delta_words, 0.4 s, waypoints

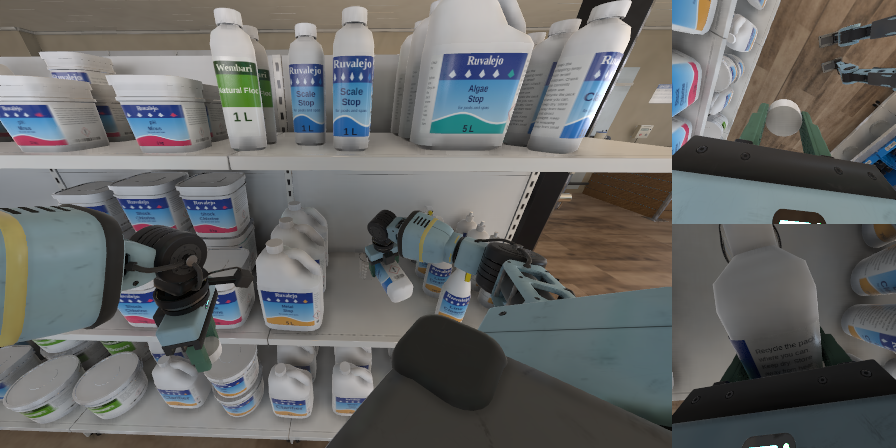R 170 506 631, 16 96 23, 93 -22 28, 74. L -231 385 253, 0 100 -1, 24 -1 -97, 43. Camera 628, 0 46 89, 100 0 0

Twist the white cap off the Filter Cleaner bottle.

R up 4 near 2 tipnear 2 tipright 1 close 12 L near 1 close 12
